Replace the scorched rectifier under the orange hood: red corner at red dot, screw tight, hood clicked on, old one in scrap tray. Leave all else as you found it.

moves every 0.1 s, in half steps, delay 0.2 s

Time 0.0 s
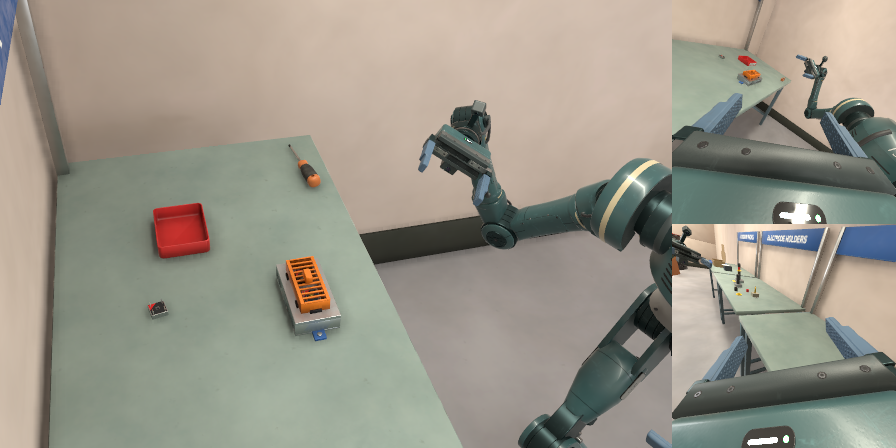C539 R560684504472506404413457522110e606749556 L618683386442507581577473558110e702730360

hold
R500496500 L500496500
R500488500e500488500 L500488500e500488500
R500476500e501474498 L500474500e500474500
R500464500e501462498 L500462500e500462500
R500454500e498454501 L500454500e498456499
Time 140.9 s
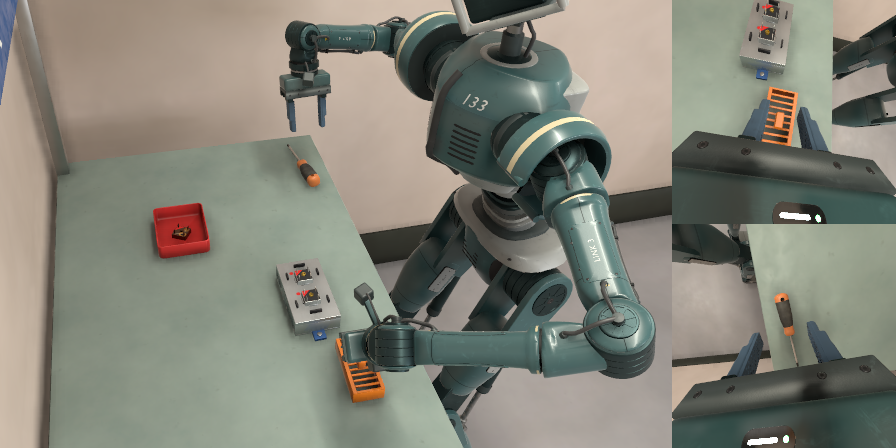C539 R490718604508598481408500462063e545682657 L520733452482571568597500526040e600669401

L500510500
L500520500
L498532499
L499540498
L501538498
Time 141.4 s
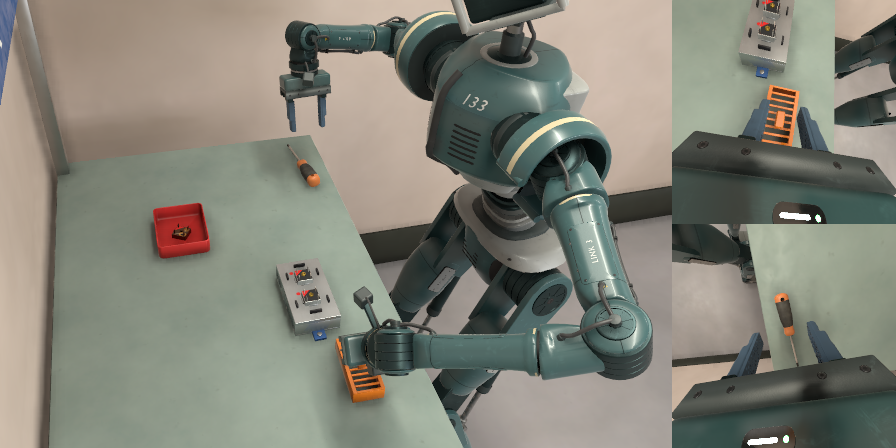C539 R490718604508598481408500462063e545682657 L520737452482571568597500526040e599671401

L500530500
L498518499
L500510500
hold
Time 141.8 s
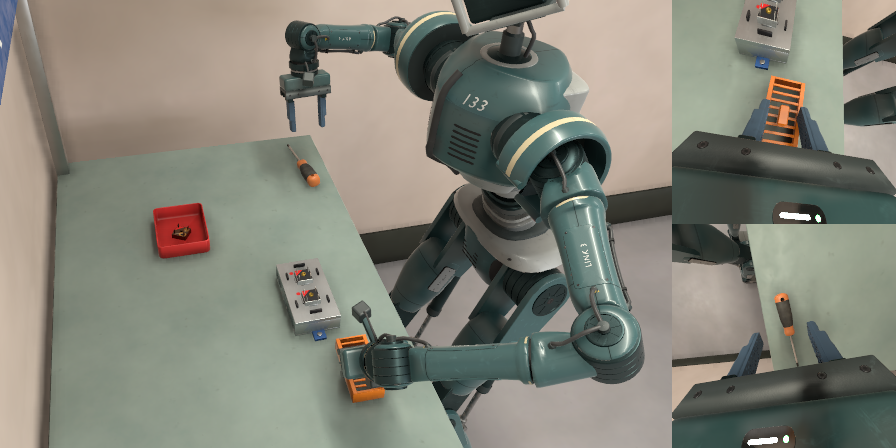C539 R490718604508598481408500462063e545682657 L520744452482571568597500525040e597674401

hold
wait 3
L500500500502500501460
hold
hold
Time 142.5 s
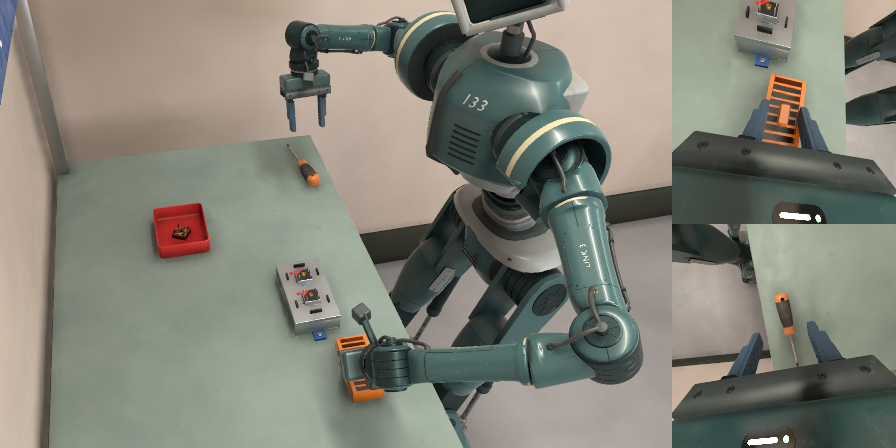C539 R490718604508598481408500462063e545682657 L520744452482571568597500526038e597674401

hold
hold
hold
hold
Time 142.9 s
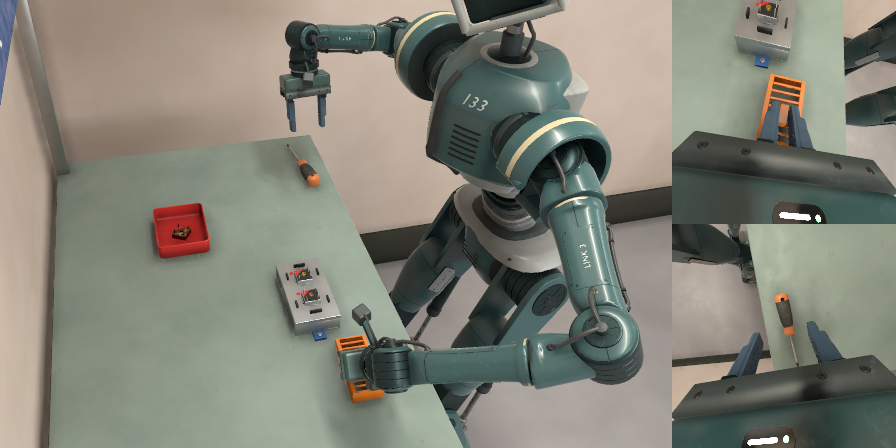C539 R490718604508598481408500462063e545682657 L520744452482570569597500526013e597674401

hold
L500496500
L500488500
L500474500
L500458500
L500446500
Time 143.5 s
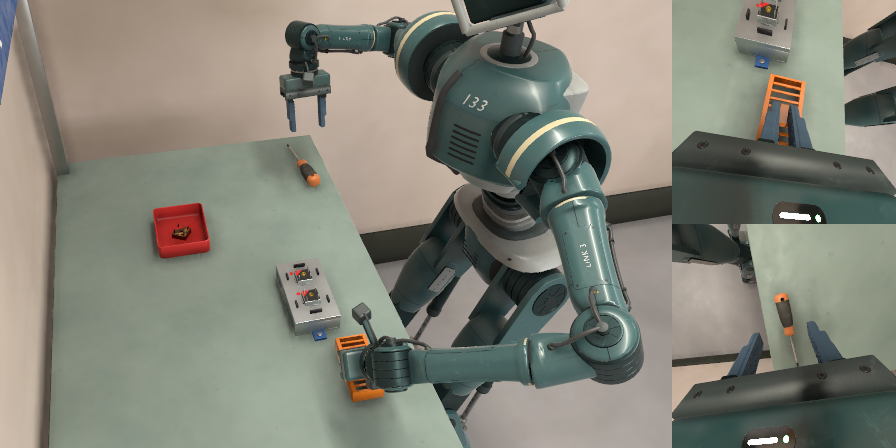C539 R490718604508598481408500462063e545682657 L520743452482570569597500526013e598673401

L499438504
L492442512
L482454528e484488497
L470470547500500500500
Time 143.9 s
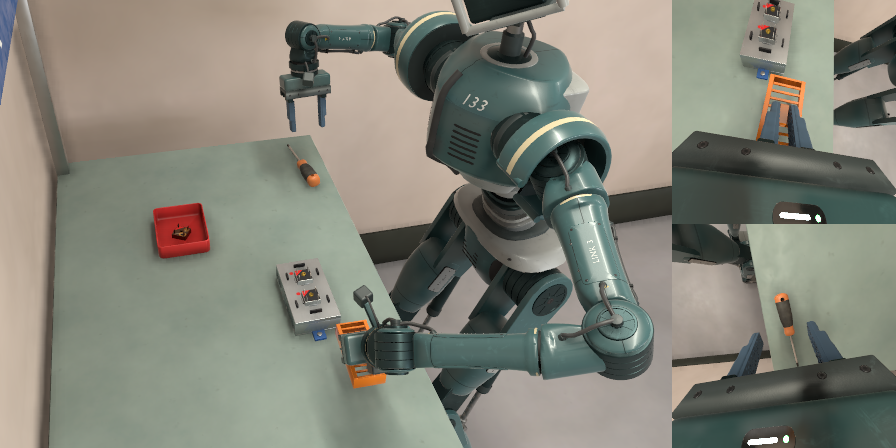C539 R490718604508598481408500462063e545682657 L519729453482571568597500526013e600669401

L456486566500498500500
L450496579
L447498583500496500500
L448500581
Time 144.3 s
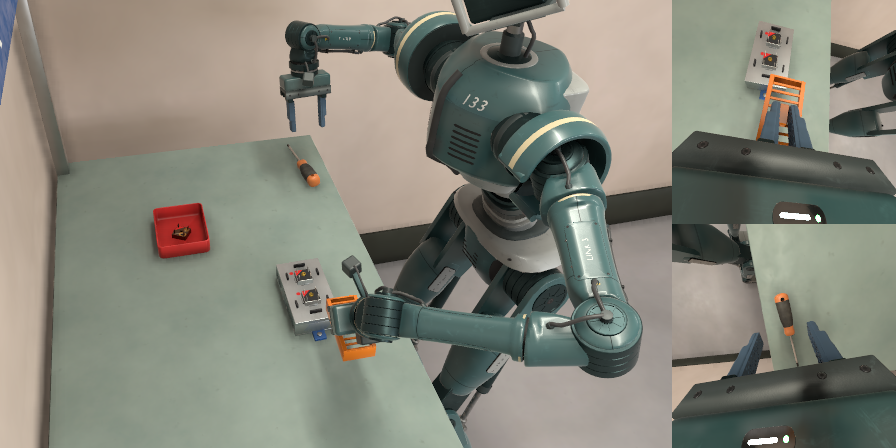C539 R490718604508598481408500462063e545682657 L511725466482571568597500526013e589671401

L451504575
L459508561500498500500
L471512542
L485512523e477502508
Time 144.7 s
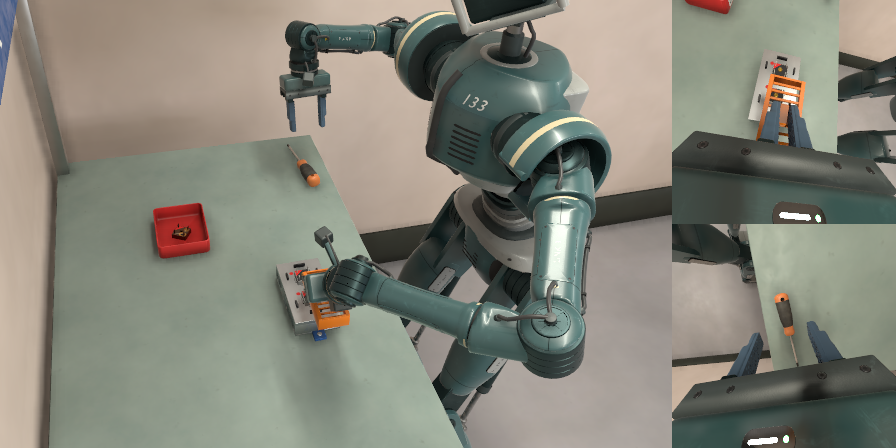C539 R490718604508598481408500462063e545682657 L501726480481571568596500527013e574675405

L493510510
L498504501
hold
hold
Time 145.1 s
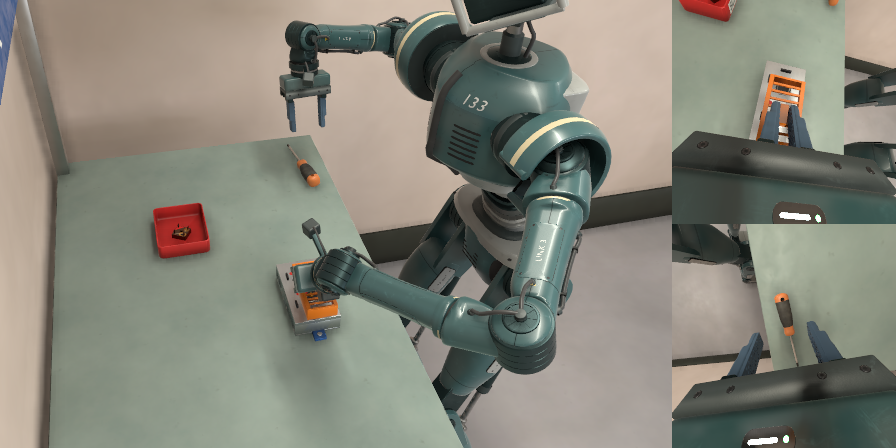C539 R490718604508598481408500462063e545683657 L498728485480571568596500528013e570676406

hold
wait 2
L498500508
L495500517500498500500
L492502527
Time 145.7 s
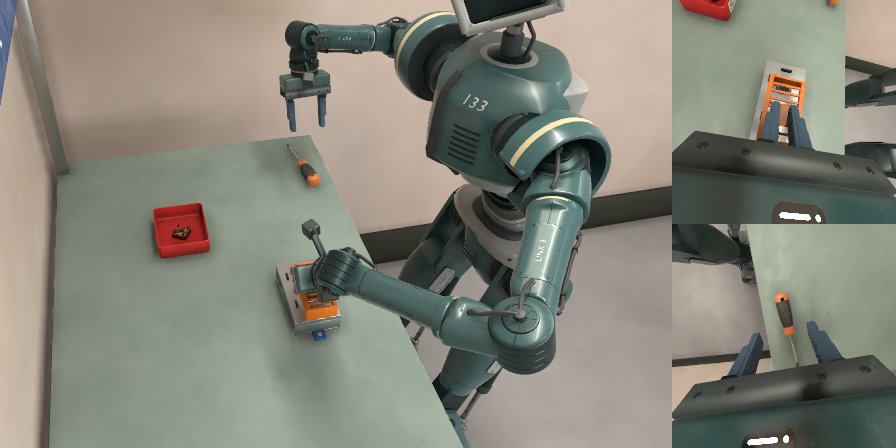C539 R490718604508598481408500462063e545683657 L498728486480571568596500528013e570676407

L490502535
L489502537
L490502535
L493508525
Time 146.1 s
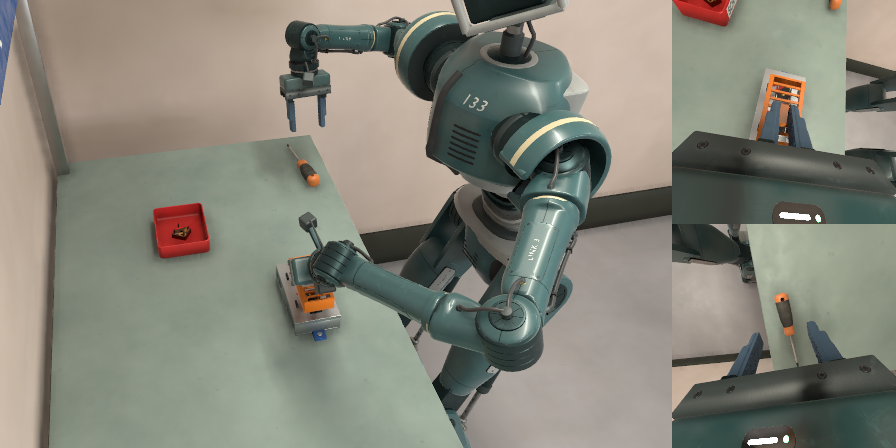C539 R490718604508598481408500462063e545683657 L495729493480571567596500529013e565677409

L496514513
L498516506
L499512502
L500506500
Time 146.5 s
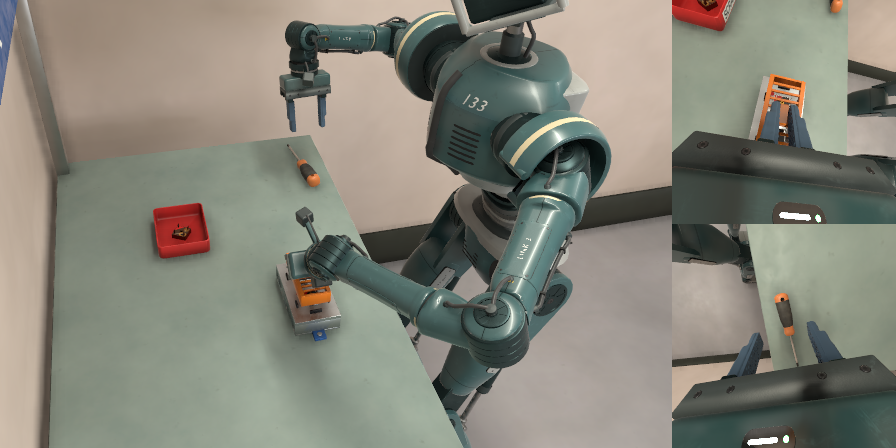C539 R490718604508598481408500462063e545683657 L495731496480571568596500529013e562679411

hold
hold
L499504498
L499510498
L500514500
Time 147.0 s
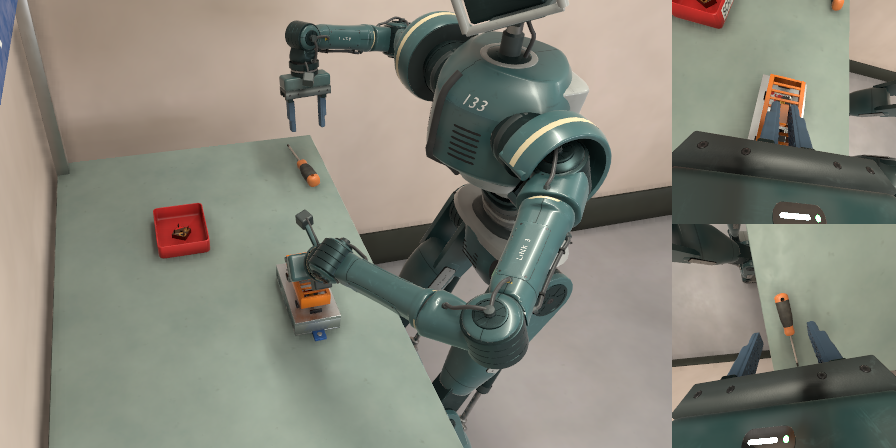C539 R490718604508598481408500462063e545683657 L495732496480571567596500529013e562679411

L500516500
L500516500
L500518500
L501524498
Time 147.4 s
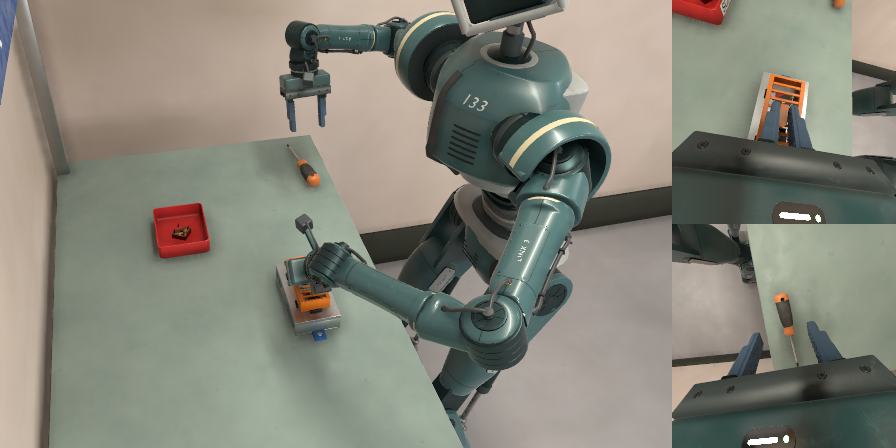C539 R490718604508598481408500462063e545682657 L494735496480571568596500529013e563681411

L501532498
L501538498
L499544498
hold
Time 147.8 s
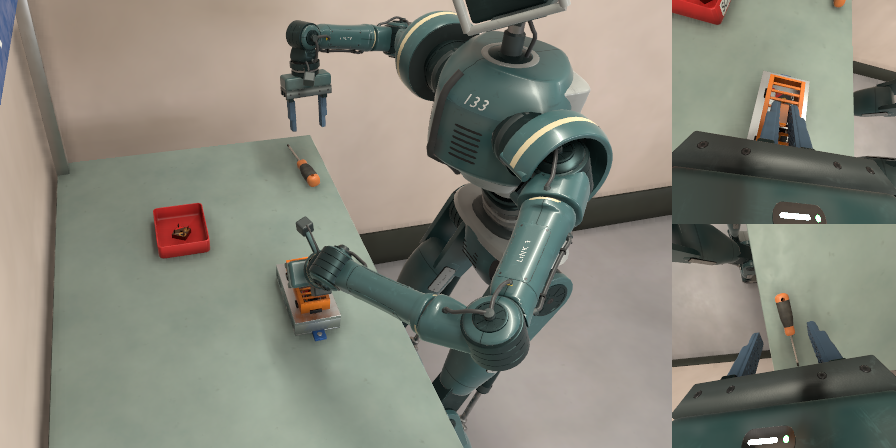C539 R491718604508598481408499462063e545682657 L495735496479570569596501529013e563682411

hold
L501544498
hold
L499542498
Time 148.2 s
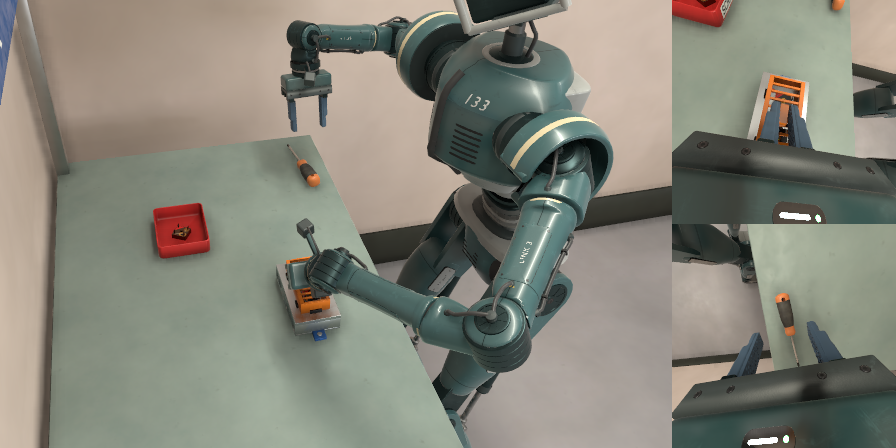C539 R491718604507598481408499462063e545682657 L495735496479568570596501529013e563682411

L499534498
L499524498
L499510498
L499500498
L499494498
L499492498
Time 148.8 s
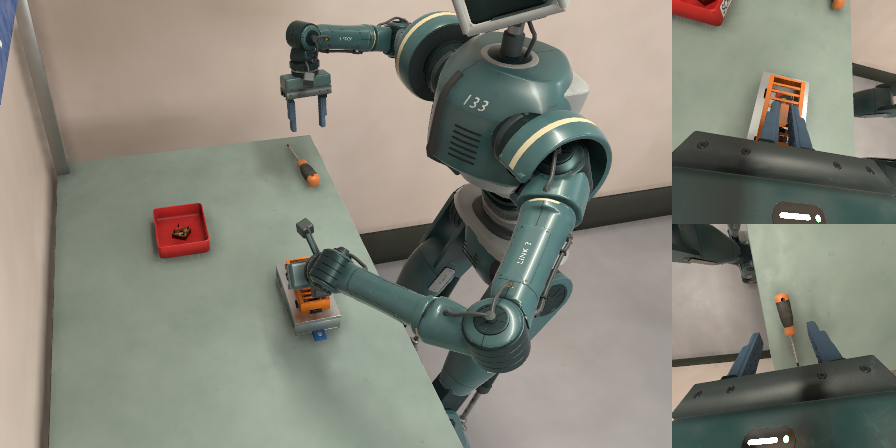C539 R490718604508598481408500462063e545683657 L495735496479569569596500529013e563682411

hold
hold
hold
hold
